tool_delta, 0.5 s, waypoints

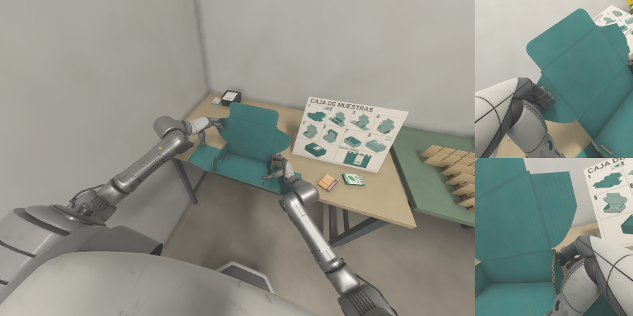R 152 623 481, -71 54 46, 40 -23 89, 104, tips 9 -9 132, 25 113 134, 7 111 135, -11 111 132. L -115 506 569, 27 91 30, -62 40 -68, 99, tips 9 6 134, 25 -109 135, 6 -109 135, -11 -108 132. Base. Camera 1438, 0 76 65, 100 0 0

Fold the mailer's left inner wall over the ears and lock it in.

R495498506498499497486t501505501i501503498m500500499r500501500 L500538489501506492500t500501500i500500500m500500500r500498499 B500500500
